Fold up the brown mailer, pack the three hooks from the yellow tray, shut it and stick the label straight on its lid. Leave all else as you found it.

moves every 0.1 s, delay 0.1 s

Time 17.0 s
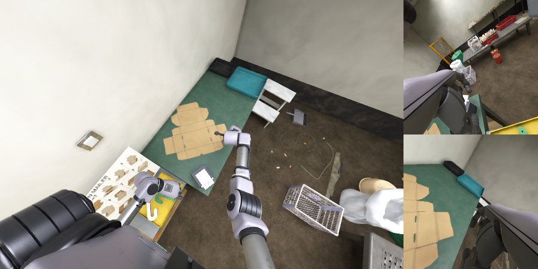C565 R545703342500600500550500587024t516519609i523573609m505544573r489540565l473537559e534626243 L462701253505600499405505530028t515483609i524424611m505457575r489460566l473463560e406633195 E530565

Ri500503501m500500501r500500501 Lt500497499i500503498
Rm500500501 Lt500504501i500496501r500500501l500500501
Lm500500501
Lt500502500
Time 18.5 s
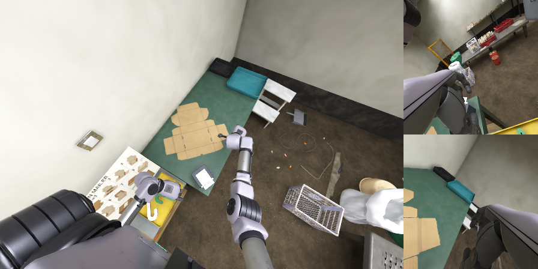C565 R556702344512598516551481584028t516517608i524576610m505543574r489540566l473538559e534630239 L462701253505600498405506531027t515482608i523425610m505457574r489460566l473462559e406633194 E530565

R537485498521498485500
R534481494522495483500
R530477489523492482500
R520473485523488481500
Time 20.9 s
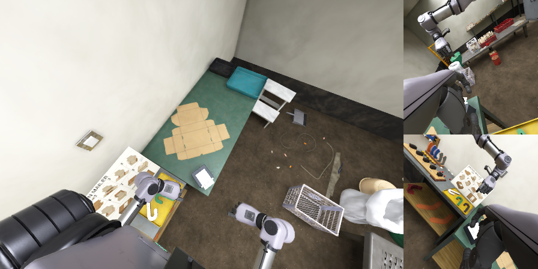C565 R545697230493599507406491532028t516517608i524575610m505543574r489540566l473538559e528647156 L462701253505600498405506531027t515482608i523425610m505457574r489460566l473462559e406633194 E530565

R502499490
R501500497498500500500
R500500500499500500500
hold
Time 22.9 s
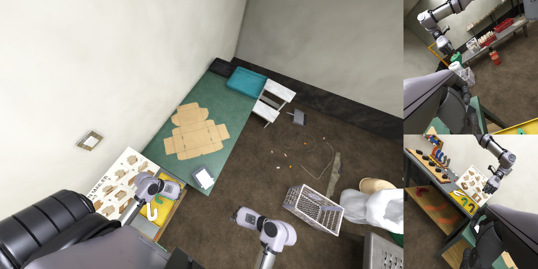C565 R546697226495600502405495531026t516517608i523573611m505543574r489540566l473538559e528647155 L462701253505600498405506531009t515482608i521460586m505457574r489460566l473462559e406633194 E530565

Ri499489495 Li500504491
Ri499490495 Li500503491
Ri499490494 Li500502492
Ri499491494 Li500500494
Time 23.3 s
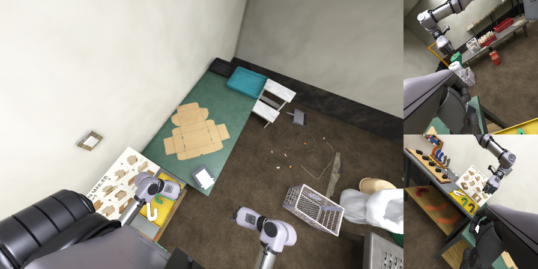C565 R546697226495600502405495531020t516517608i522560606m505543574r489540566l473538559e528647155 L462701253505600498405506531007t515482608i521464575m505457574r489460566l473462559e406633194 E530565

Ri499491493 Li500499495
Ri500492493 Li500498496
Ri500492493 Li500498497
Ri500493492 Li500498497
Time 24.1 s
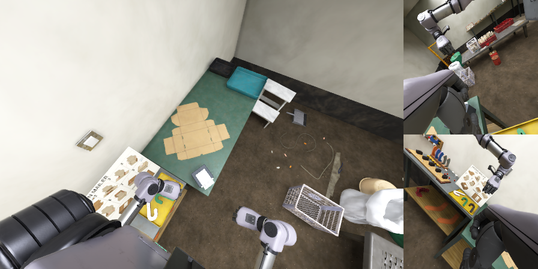C565 R546697226495600502405495531010t516517608i521540586m505543574r489540566l473538559e528647155 L462701253505600498405506531010t515482608i522459565m505457574r489460566l473462559e406633194 E530565

Ri500496491 E454493
Ri500497491 E428489
Ri500497491 E416487
Ri500499493 E429489
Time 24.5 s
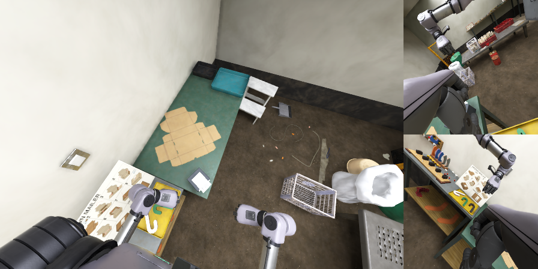C564 R547697234495600501401495513008t516517608i521536576m505543574r489540566l473538559e542647161 L460702245506600499401506513010t515482608i522459563m505457574r489460566l473462559e416634177 E520564

Ri500501495
Ri500502496
Ri500502497
Ri500502497
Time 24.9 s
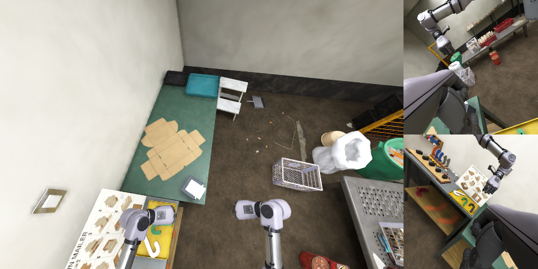C562 R546697243495600500400495494008t516517608i521537569m505543574r489540566l473538559e556648170 L458702237506600500400506493010t515482608i522459563m505457574r489460566l473462559e429634162 E508562

Ri500502497
Ri500503497
hold
Ri500503498 B502500502
B509500508
Ri500501499 B519501518
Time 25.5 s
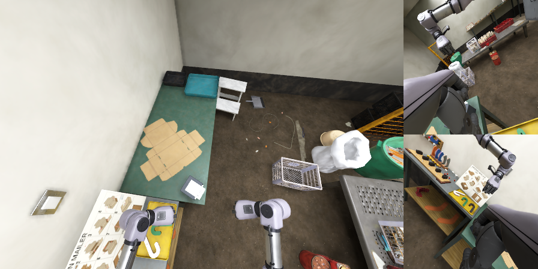C562 R546697243495600500400495493010t516517608i522541564m505543574r489540566l473538559e556648171 L458702237506600500400506493010t515482608i522459563m505457574r489460566l473462559e429634161 E508562

B531502530
B542502540
B550503548
B558504556
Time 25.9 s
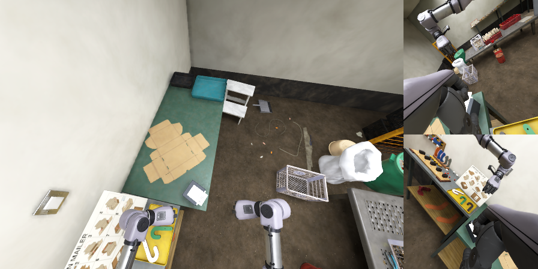C562 R546697243495600500400495493011t516517608i522542563m505543574r489540566l473538559e557648175 L458702237506600500400506493010t515482608i522459563m505457574r489460566l473462559e430634163 E508562

B564505561
B568505565
B572506569
B572506570
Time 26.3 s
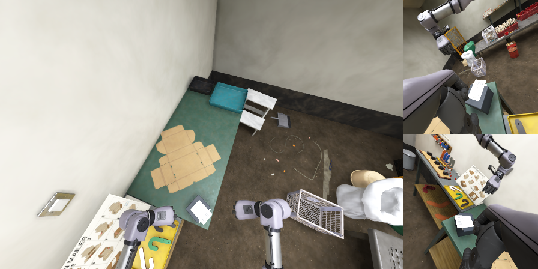C562 R546697243495600499400495493011t516517608i522542563m505543574r489540566l473538559e557648176 L459702237506600500400506493010t515482608i522459563m505457574r489460566l473462559e430634163 E508562

R499500500 B570506567
B566506563
B561505558
B555504553
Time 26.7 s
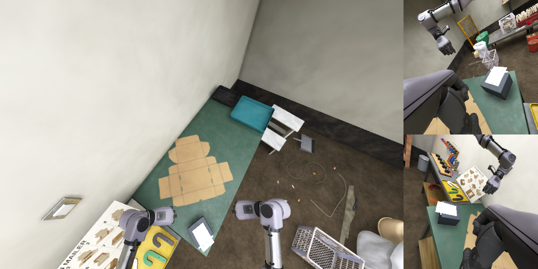C562 R546697243495600500400495493011t516517608i522542563m505543574r489540566l473538559e556648171 L459702237506600500400506493010t515482608i522459563m505457574r489460566l473462559e429634161 E508562

B547503546
B536502535
B527501526
B516501515
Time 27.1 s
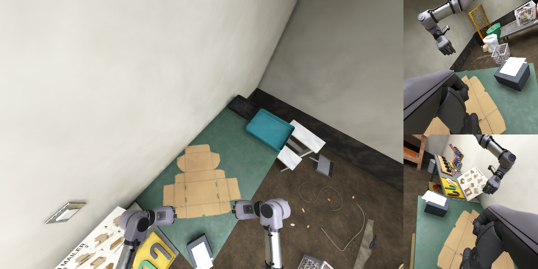C562 R546697243495600499400495493011t516517608i522542563m505543574r489540566l473538559e556648171 L458702237506600500400506493010t515482608i522459563m505457574r489460566l473462559e429634161 E508562

hold
hold
hold
hold
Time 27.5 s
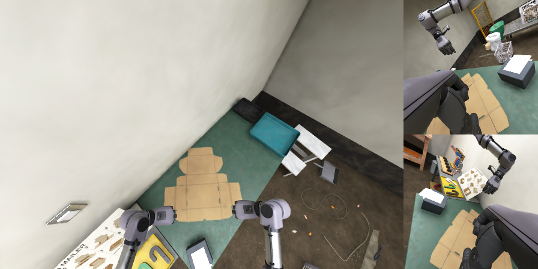C562 R546697243495600499400495493011t516517608i522542563m505543574r489540566l473538559e556648171 L458702237506600500400506493010t515482608i522459563m505457574r489460566l473462559e429634161 E508562

hold
hold
R500501500 L500501500
R500506500e500506500 L500506500e500506500
R500515500e500515500 L500515500e500515500
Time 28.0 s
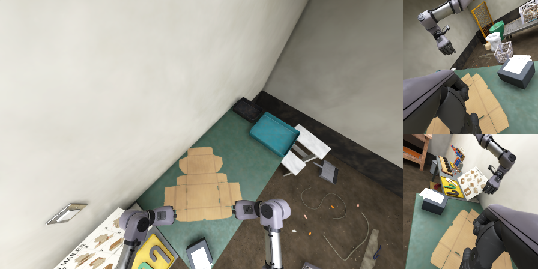C562 R546697243495600500400495493011t516517608i522542563m505543574r489540566l473538559e556648170 L458702237506600500400506493010t515482608i522459563m505457574r489460566l473462559e429634161 E508562

R500523500e500522500 L500523500e500522500
R500527500e499523501 L500527500e500524501
R500526500e499522500 L500526500e500523501
R500523500e499522500 L500523500e500522500
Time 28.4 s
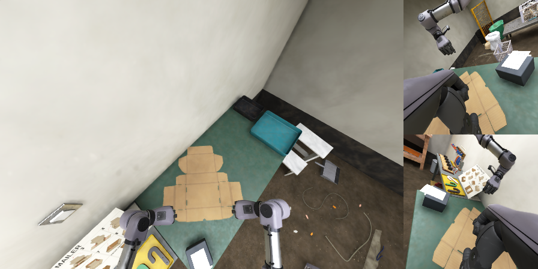C562 R546699243495600499400495493011t516517608i522542563m505543574r489540566l473538559e556649171 L458704237506600500400506493010t515482608i522459563m505457574r489460566l473462559e429636162 E508562

R500521500e500522500 L500521500e500522500
R500521500e500522500 L500521500e500522500
R500521500e500522500 L500521500e500522500
R500517500e501521500 L500517500e500521499
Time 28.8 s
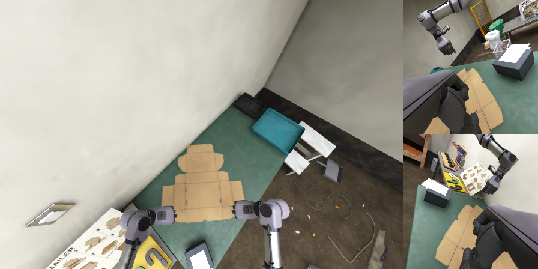C562 R546699243495600500400495493011t516517608i522542563m505543574r489540566l473538559e555649171 L458704237506600500400506493010t515482608i522459563m505457574r489460566l473462559e429636162 E508562

R500509500e501515499 L500509500e500514499
hold
hold
hold
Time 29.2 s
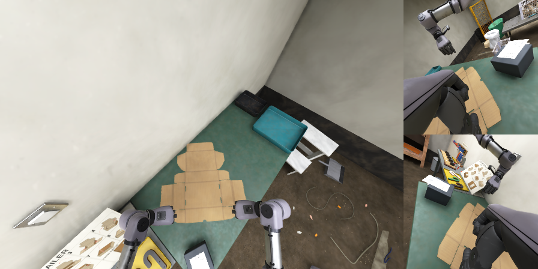C562 R546697243495600500400495493011t516517608i522542563m505543574r489540566l473538559e556648170 L458702237506600500400506493010t515482608i522459563m505457574r489460566l473462559e429634161 E508562

hold
R500524501 L500520501
R500548501 L501540501
R500561501 L501552502
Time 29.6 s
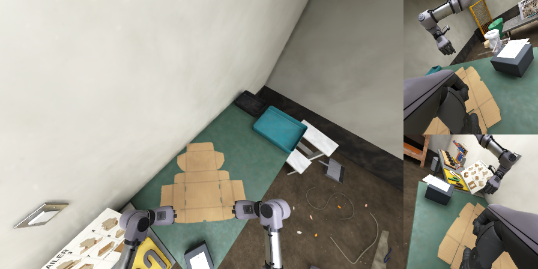C562 R546700243495600500400495493011t516517608i522542563m505543574r489540566l473538559e555648171 L458705237506600500400506493010t515482608i522458563m505457574r489460566l473462559e429635162 E508562

R501558501 L501550501
R501553501 L501545501
R499546501 L502540501501500501500
R498536500 L503533501
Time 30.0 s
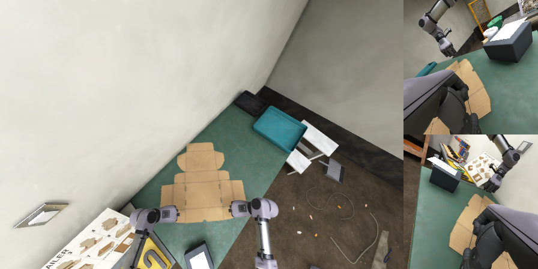C562 R546724243494600499400494493011t516517608i522542563m505543574r489540566l473538559e553650177 L459725237506600500400506493010t515482608i522458563m505457574r489460566l473462559e431640169 E508562

R497526499 L503526500
R495516499 L505515500
R492506500 L507505501
R492500500 L509501500
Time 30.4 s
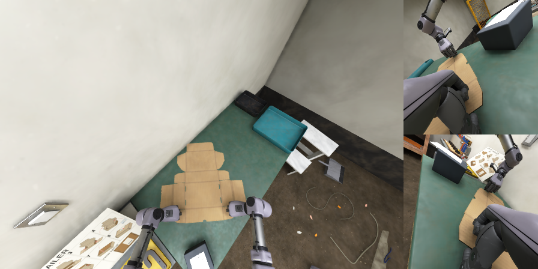C562 R545736243495600499400495493011t516517608i522542563m505543574r489540566l473538559e551651182 L461736238505600501400505493010t515482608i522459563m505457574r489460566l473462559e435643174 E508562

R491500499 L508500500
R495497499 L505497499
R496494499500500501500t500502500 L504494499500500498500
hold
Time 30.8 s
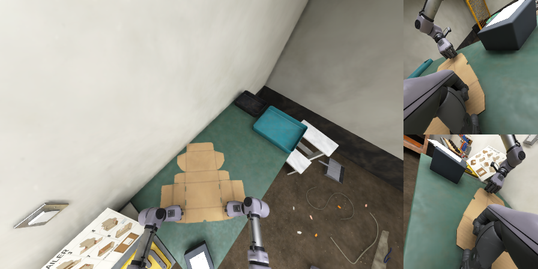C562 R543736243495600500400495493013t516515609i522542563m505543574r489540566l473538559e549651181 L463735238505600501400505493012t515485609i522458563m505457574r489460566l473462559e437643173 E508562

R497497500 Lt500498499
L502499501
hold
hold
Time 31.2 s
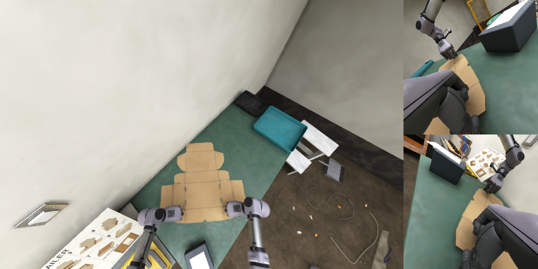C562 R542734243495600500400495493013t516514609i522542563m505543574r489540566l473538559e549651181 L463735238506600501400506493013t515485610i522458563m505457574r489460566l473462559e436642173 E508562

B500497502
B501490509
B503478520
B506465531
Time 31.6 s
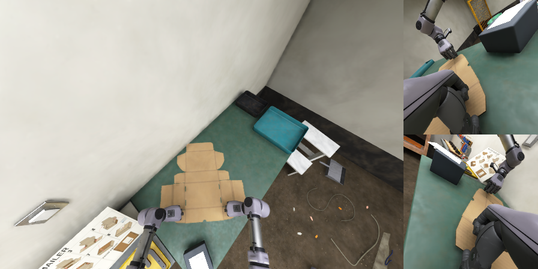C562 R542735243495600500400495493013t516515609i522542563m505543574r489540566l473538559e548651181 L462735238506600501400506493013t515486610i522458563m505457574r489460566l473462559e435642174 E508562

B509454540
B511445548
B512440553
B513435558
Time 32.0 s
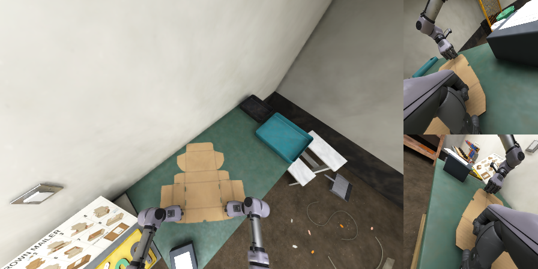C562 R542735243495600500400495493013t516515609i522542563m505543574r489540566l473538559e545651180 L463735238506600501400506493013t516486610i522458563m505457574r489460566l473462559e432643174 E508562

B513433560
B513433560
B513435559
B512440553
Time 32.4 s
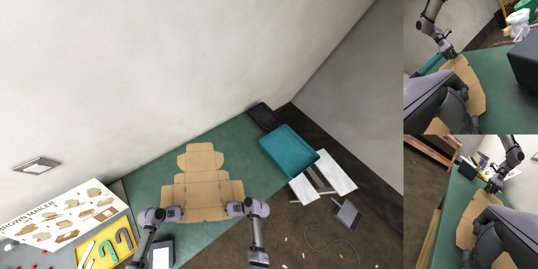C562 R542734243495600500400495493013t516515609i522542563m505543574r489540566l473538559e545651180 L463735238506600501400506493013t516486610i522458563m505457574r489460566l473462559e432642175 E508562

B511447548
B509457539
B506466531
B503478519
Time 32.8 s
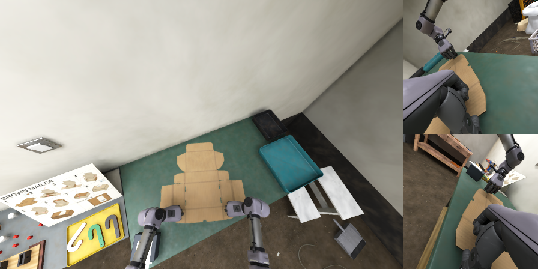C562 R543734243495600500400495493013t516515609i522542563m505543574r489540566l473538559e547651180 L463735238506600501400506493013t516486610i522458563m505457574r489460566l473462559e434642174 E508562

R496500498 B501490509
hold
hold
hold
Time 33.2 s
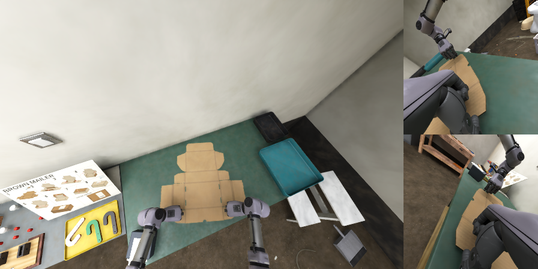C562 R542734243495600500400495493013t516515609i522542563m505543574r489540566l473538559e549651181 L463735238506600501400506493013t516486610i522459563m505457574r489460566l473462559e436643173 E508562

hold
L502499500
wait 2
R496492499499500503500 L503491500500500498500
R494483499499500504500 L505483500500500497500
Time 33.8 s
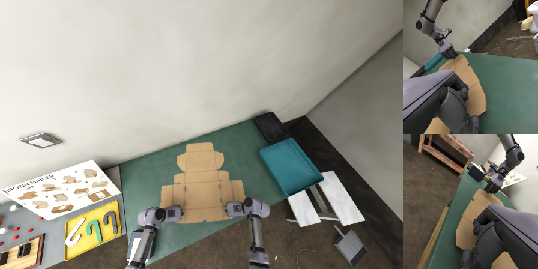C562 R542734243494600500400494493013t516514610i522542563m505543574r489540566l473538559e549651181 L463734238507600501400507493013t515486610i522458563m505457574r489460566l473462559e436642173 E508562

R490477499500500505500 L509476500500500495500
R486475498500500506500 L513474500500500494500
R481474498499500508500 L518474501500500493500
R481478498499500508500 L519478501500500493500
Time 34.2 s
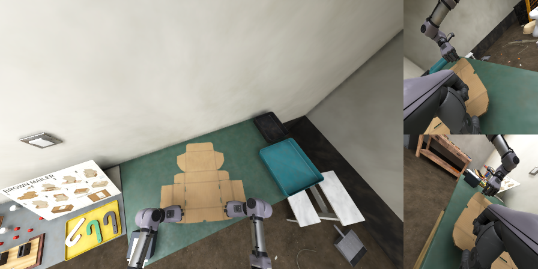C562 R539725243488599500401488493014t516514609i522542563m505543574r489540566l473538559e549650178 L466725238512599501401512494014t515486610i522459563m505457574r489460566l473462559e435641170 E508562

R498490499 L502490500
R518504501 L482504498
R525518502500500498500 L474518498499500502500
R521529502500500495500 L479528499499500505500
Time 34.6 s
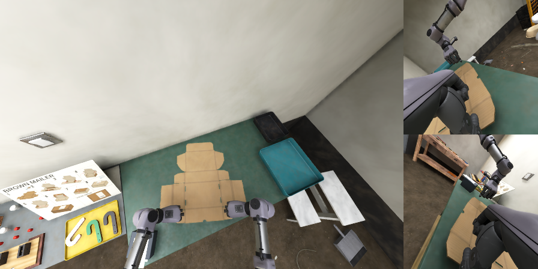C562 R542724243484599499402484493010t516517608i522542563m505543574r489540566l473538559e554650178 L463724237516599501401516493011t515483608i522459563m505457574r489460566l473462559e430640170 E508562

R510533500500500493500 L491533500500500507500
R502531500501500492500 L499531499500500507500
R498520499 L502520500500500505500
hold
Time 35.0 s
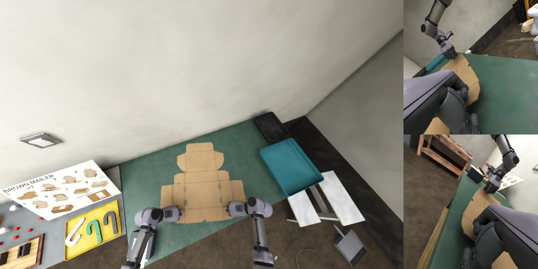C562 R544735243492600500401492493010t516517608i522542563m505543574r489540566l473538559e553651181 L461735237508600500401508493011t515483608i522459563m505457574r489460566l473462559e432642173 E508562

hold
hold
hold
R489500500499500502500 L512500500500500498500
R479498499499500504500 L522498501500500495500
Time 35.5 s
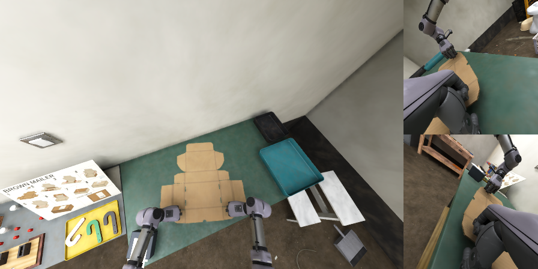C562 R544736243493600500400493493010t516517608i522542563m505543574r489540566l473538559e552651182 L461736238507600500400507493010t515483608i522459563m505457574r489460566l473462559e433643174 E508562

R481489499499500510500 L520489501501500490500
R489479499499500514500 L510479501501500486500
R491471499499500516500 L510471500501500484500
R484470499499500515500 L515470501501500485500
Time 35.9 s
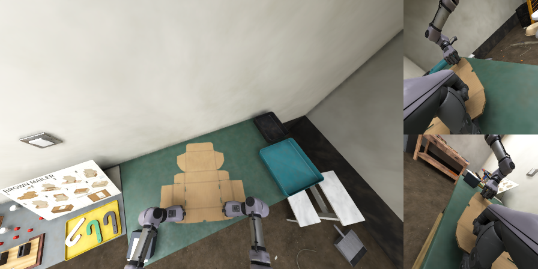C562 R537731243481598498402481493010t516517608i522542563m505543574r489540566l473538559e551651181 L468731238519598501402519493011t515483608i522459563m505457574r489460566l473462559e433642174 E508562

R476474498499500512500 L524474502501500488500
R469482498499500509500 L531482502500500491500
R465493498500500507500 L536493503500500493500
R465503498500500507500 L536502503500500493500
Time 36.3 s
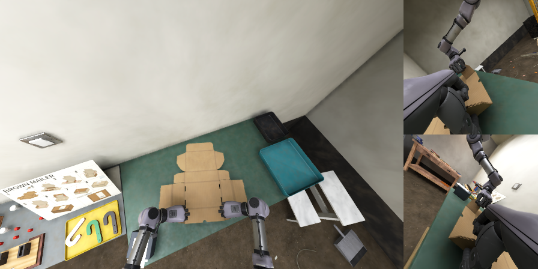C562 R527721242465594497407465493011t516517608i522542563m505543574r489540566l473538559e550650179 L478721238535594502407535494011t515484609i522459563m505457574r489460566l473462559e434641172 E508562

R463512497499500509500 L536511503501499491500
R462519497499500511500i500498498 L536519504501499489500
R476524499499500509500 L523524502500500492500
R486522500500500506500 L514522501500500494500
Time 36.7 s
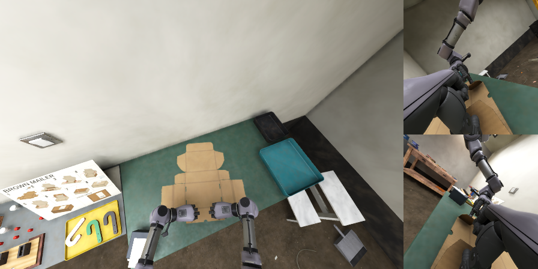C562 R514725241455589497411455494011t516516609i522542563m505544574r489540566l473538559e542650182 L492725239545589503411545494012t515484609i522458563m505457574r489460566l473462559e444644176 E508562

R494515500500500503500 L506515500
R498506499 L502507500
R498506498i500501501 L501505499500501499500
R499503499 L499502499
